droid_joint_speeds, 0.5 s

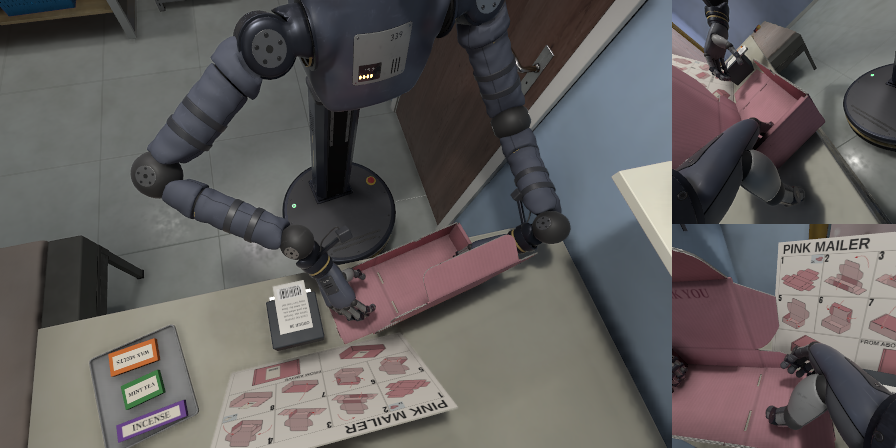R joints 32 60 -59 114 31 -33 87, 506 -164 912, 10 63 -77, 99 -15 0, 60, tips 15 9 124, 21 84 125, 4 85 125, -13 85 121, -28 87 109. L joints 32 24 -28 78 69 -89 -77, 512 158 838, 2 2 -100, 15 99 3, 72, tips 15 -3 125, 21 -90 125, 4 -90 125, -13 -90 122, -28 -93 108. Torso joints 758. Base. Camera 634 -320 1739, -35 17 -92, 36 93 4

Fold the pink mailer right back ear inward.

[-0.01, 0.00, 0.01, 0.02, -0.02, -0.01, 0.01, 0.38, 0.000, 0.000, 0.000, 0.000, 0.000, 0.000, 0.000, 0.000, 0.000, 0.000, 0.000, 0.000, 0.000, 0.000, 0.000, 0.01, 0.03, 0.02, 0.08, 0.02, -0.05, 0.05, 0.35, 0.000, -0.008, 0.000, 0.003, 0.014, -0.001, 0.000, 0.020, -0.001, 0.000, 0.013, 0.000, 0.000, 0.021, 0.003, 0.000, 0.000, 0.000, -0.002]
